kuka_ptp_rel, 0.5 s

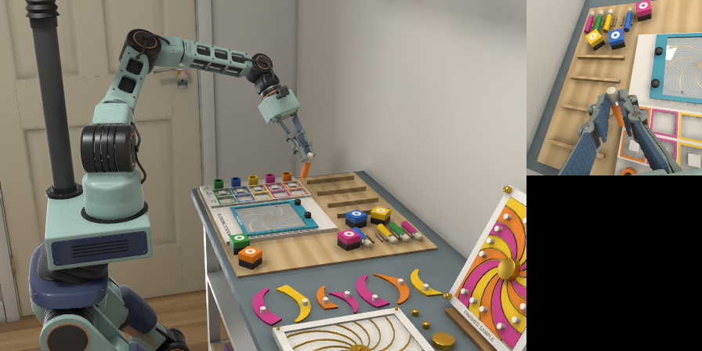R joints -76 63 -66 79 14 64 93, 565 224 142, 33 -58 -75, -91 -39 -10, 17. Torso joints 305. Base. Camera -2 -1375 747, 25 90 -37, 96 -27 0

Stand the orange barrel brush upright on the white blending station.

PTP_REL {A1 -0.06, A2 17.44, A3 -1.00, A4 -30.61, A5 -9.40, A6 23.95, A7 7.91}
GRIP(14.0)
